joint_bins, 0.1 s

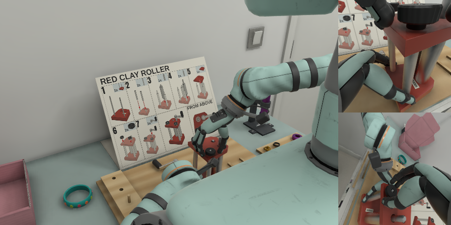R joints 65 78 -70 123 104 -50 3, 396 -175 158, -1 -2 -100, 39 92 -2, 33, tips 12 17 104, 18 62 105, 3 62 105. L joints 38 3 -56 85 21 -60 107, 435 -176 36, -1 -68 -74, -100 0 2, 76, tips 15 6 104, 20 -81 107, 6 -84 107. Torso joints 323. Base. Camera -91 240 614, 76 -45 -48, -51 -86 0

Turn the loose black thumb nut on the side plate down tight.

128 123 131 118 152 112 97 74 128 128 128 128 128 128 128 128 128 128 128 128 128 128 128 128 192 128 128 128 128 128 128 128 128 128 128 128 128 128
